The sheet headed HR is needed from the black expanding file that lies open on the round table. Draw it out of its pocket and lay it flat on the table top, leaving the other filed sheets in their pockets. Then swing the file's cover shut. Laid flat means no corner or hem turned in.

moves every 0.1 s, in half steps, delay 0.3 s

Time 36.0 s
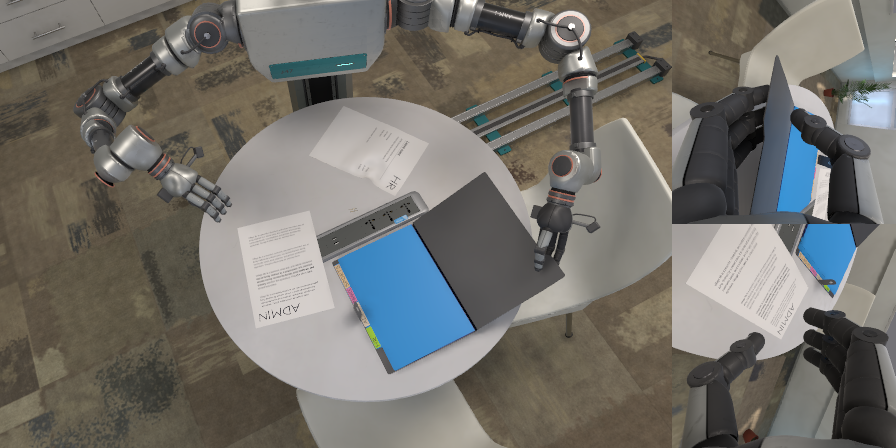C564 R410774396562571466562429466039t500471645i523528647m500528647r477528647e326771472 L604792365477559423444427461015t500515643i523482646m500483646r477482646e625740491

L415450516518506465500e470438459
L407458527516504467500e466442460
L404466537515504469500e462436464
L400472547515504469500
L398478549515504471500
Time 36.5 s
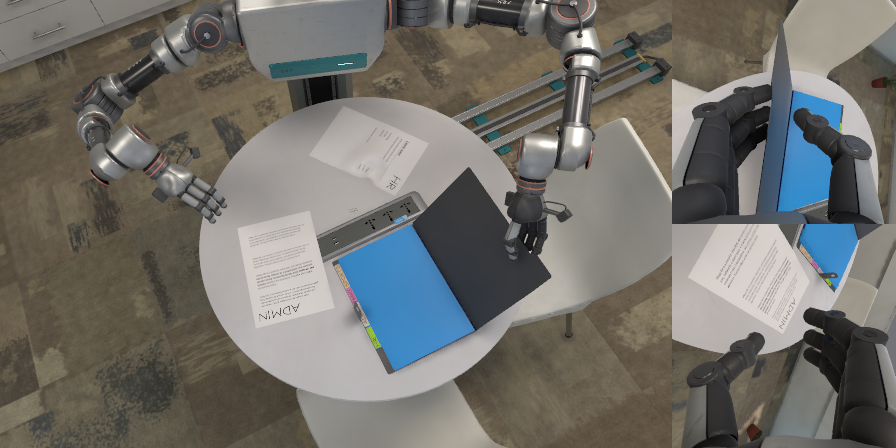C564 R409774395561571465562430465039t500471645i523528647m500528647r477528647e326770473 L586777367495575434422456455020t500519645i523482647m500482647r477482647e619719482

L396484549515506471500
L394490549513506471500
L394496549509506474500e421442444
L394500551505508474500
L398506553503510472500
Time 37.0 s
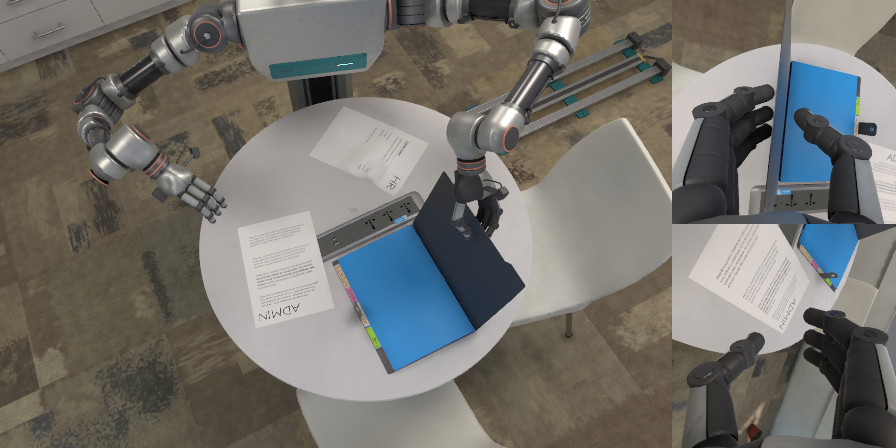C564 R409774395561571465562430465039t500471645i523528647m500528647r477528647e326770472 L561770379515581443412484455020t500519645i523482647m500482647r477482647e607702472

L400512545501512470500
L403518533499514470500e379470440
L413524514499518470500
L424528498497522470500
L437532487497526474500
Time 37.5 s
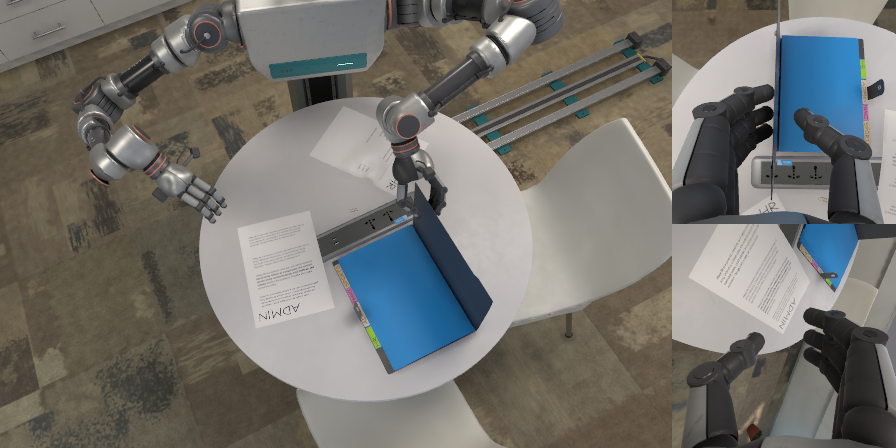C564 R409774395561571465562430465039t500471645i523528647m500528647r477528647e326770473 L534770393532576443408510462020t500519645i523482647m500482647r477482647e583689457

L447536485497528476500
L455538484497530478500
L457540484499530478500
L461540484503530476500
L463544484505528474500
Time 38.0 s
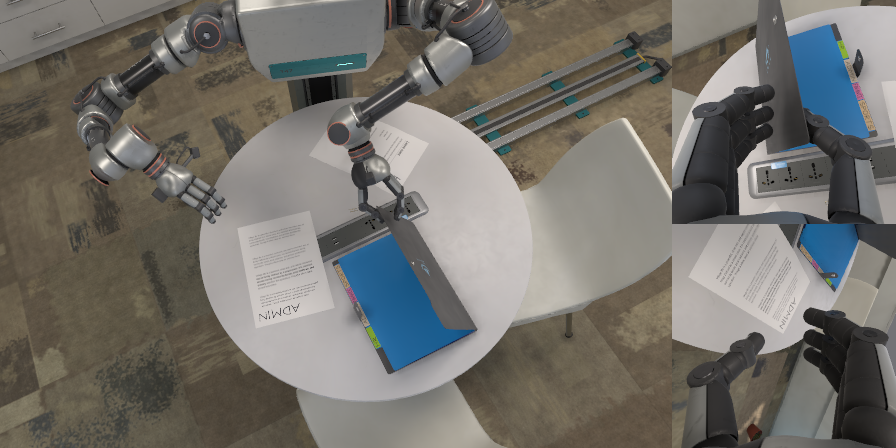C564 R409774395561571465562430465039t500471645i523528647m500528647r477528647e326770473 L515778392537564433408534481020t500520645i523482647m500482647r477482647e556689444

L465546486507526474500e443522483
L469548487509526474500e445524485
L471548487511524473500e453526486
L475550489513524473500e459532486
L479552489513524473500e481546481
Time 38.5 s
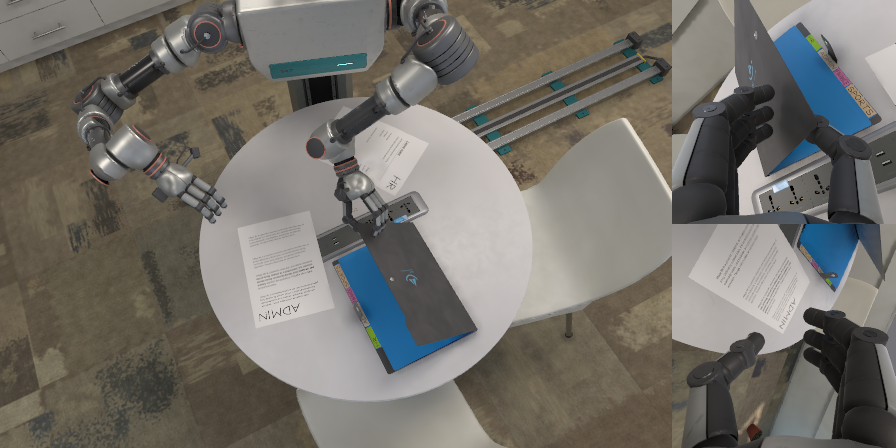C564 R409774395561571465562430465039t500471645i523528647m500528647r477528647e326770473 L504790387533558425417555506020t500520645i523482647m500482647r477482647e541695438

L480552491515522473500e491554478
R500500500 L484554493515520473500e497560478
L488554495515520473500e505564480
L490554494515518473500e505562484
L492550498515516475500e503560486
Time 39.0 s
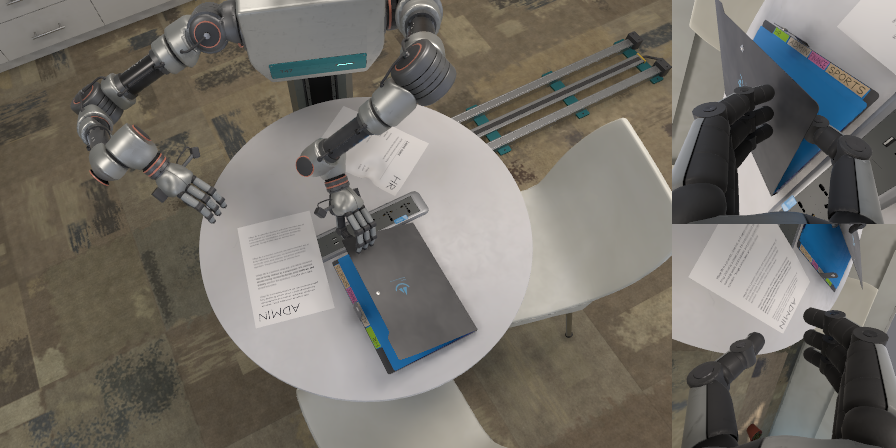C564 R409774395561571465562430465039t500471645i523528647m500528647r477528647e326770473 L497804384531559425438572530020t500520645i523482647m500482647r477482647e532706434

L491532512509510484500e504546490
L487514527e498522496
L484502537
L480492541t500502500i500498500m500498500r500498500
L476474545
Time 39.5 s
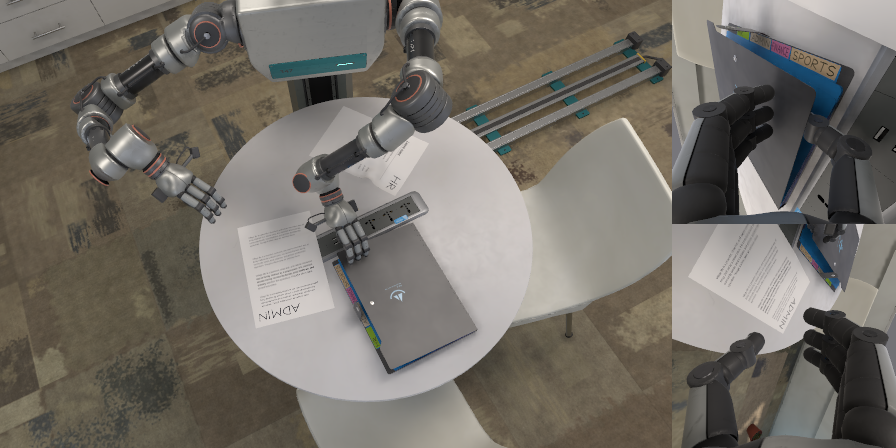C564 R409774395561571465562430465039t500471645i523528647m500528647r477528647e325769473 L494817384534561428461578548020t500520645i523482647m500482647r477482647e533721429

L476454549t500502500m500498500r500498500
L478434547t500503500i500497500m500497500r500497500
L482422541r500498500
L485418531t500504500i500496500m500496500r500496500
L489420523t500502500i500498500m500498500r500498500
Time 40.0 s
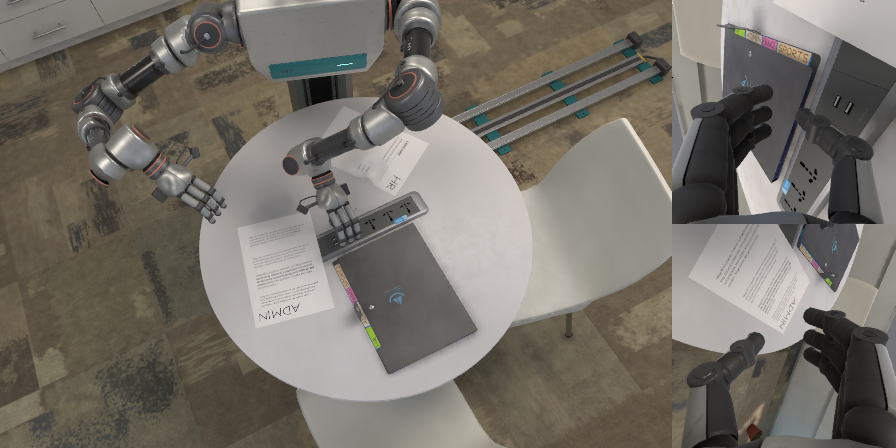C564 R409774395561571465562430465039t500471645i523528647m500528647r477528647e325770473 L489812396533561428461578548023t500521645i523480647m500480647r477480647e529719430

L493420516t500504500i500496500m500496500r500496500
L494426510
L498454504
hold
L500500498
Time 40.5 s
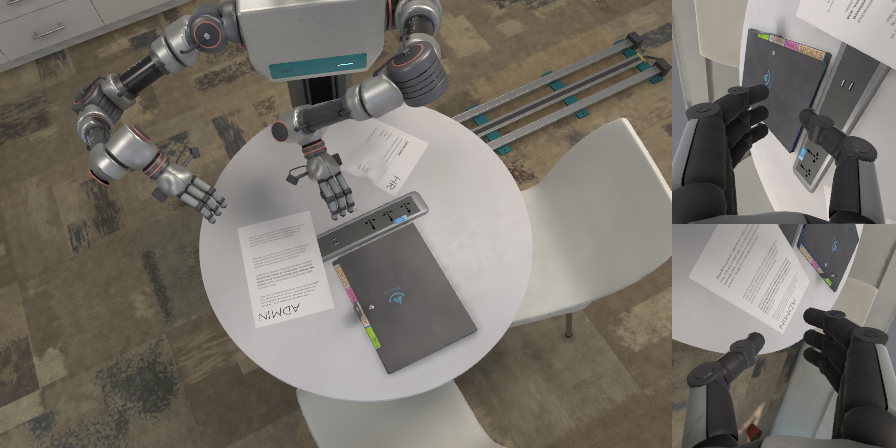C564 R409774395561571465562429465039t500471645i523528647m500528647r477528647e326770473 L485790404533561428461578548031t500525645i523476647m500476647r477476647e530703435

hold
hold
hold
hold
hold
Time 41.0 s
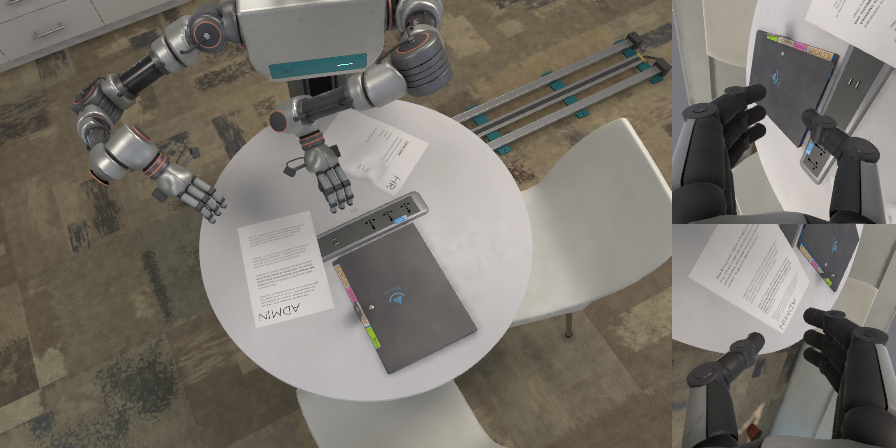C564 R409774395561571465562430465039t500471645i523528647m500528647r477528647e325770473 L485784405534561428461579548036t500527645i523474647m500474647r477474647e531700436

hold
hold
hold
hold
hold
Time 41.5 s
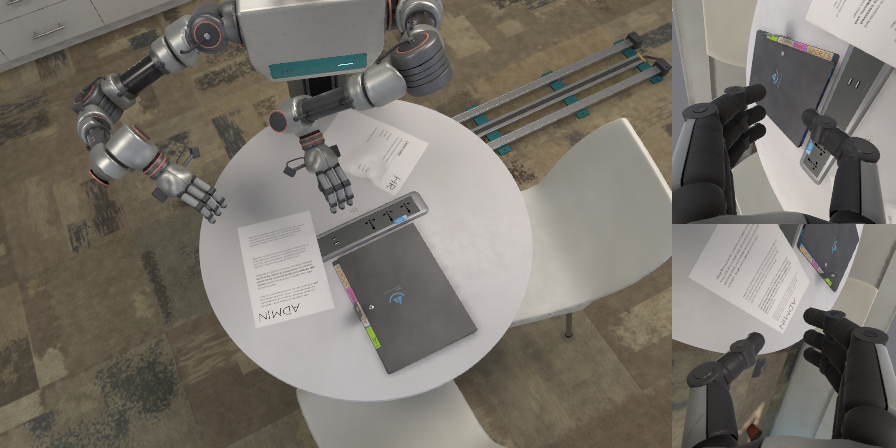C564 R409774395561571465562430465039t500471645i523528647m500528647r477528647e325770473 L485784405534561428461579548036t500527645i523474647m500474647r477474647e531700436

hold
